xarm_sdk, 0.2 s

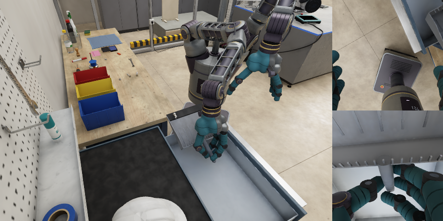R 849 152 925, 19 16 -97, -63 78 0, 16, tips 0 -20 231, 37 10 234, 0 24 234, -37 -4 228. L 538 290 1136, 0 0 -100, 29 -96 0, 202, tips 0 120 232, 37 -117 234, 0 -117 234, -37 -117 234. Camera 1485 149 1741, -70 -26 -66, -35 94 0
right.set_servo_cartesian([848.8, 152.1, 925.2, 179.7, 14.1, -140.9])
right.set_gripper_position(66)
right.move_thumb(0.0, -19.7, 231.5)
right.move_index(36.8, 10.1, 234.2)
right.move_middle(0.0, 24.4, 234.0)
right.move_ring(-36.8, -4.2, 228.3)
left.set_servo_cartesian([538.5, 290.3, 1136.0, -180.0, 0.2, 16.7])
left.set_gripper_position(850)
left.move_thumb(0.0, 119.6, 231.8)
left.move_index(36.8, -116.9, 234.5)
left.move_middle(0.0, -116.9, 234.5)
left.move_ring(-36.8, -116.9, 234.5)

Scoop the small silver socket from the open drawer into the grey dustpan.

right.set_servo_cartesian([826.8, 129.2, 945.1, 179.4, 9.9, -141.0])
right.set_gripper_position(2)
right.move_thumb(0.0, 0.8, 222.8)
right.move_index(36.9, 1.7, 230.4)
right.move_middle(0.0, -2.3, 223.3)
right.move_ring(-36.9, -3.6, 228.7)
left.set_servo_cartesian([538.7, 290.4, 1136.0, -179.9, 0.1, 16.7])
